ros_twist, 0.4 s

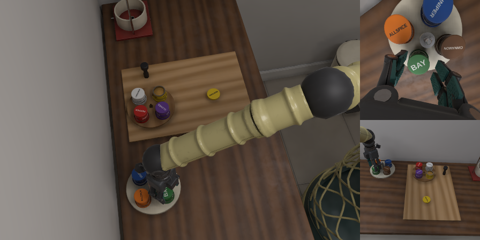R 885 -258 77, -1 0 -100, -86 -51 1, 64. Base. Camera 974 215 1341, -16 -47 -87, -91 41 -5

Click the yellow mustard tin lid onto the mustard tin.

twist: {linear: {x: -0.141, y: -0.127, z: 0.044}, angular: {x: 0.00, y: 0.00, z: 0.00}}
gripper: {position: 0.064}
cmd_vel: {linear: {x: 0.000, y: 0.000}, angular: {z: 0.000}}
